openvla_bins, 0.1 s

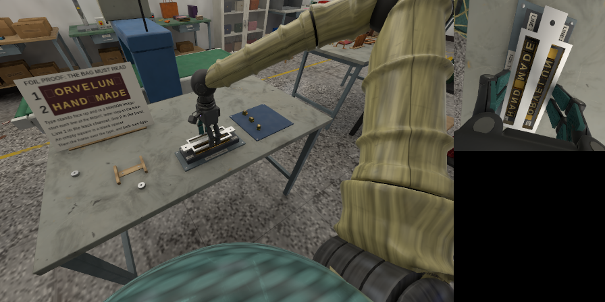R -74 -61 720, 0 69 72, -54 -60 58, 78. Base. Camera 542, 0 -70 -72

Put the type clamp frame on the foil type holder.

128 129 129 128 128 128 155 128 128 128
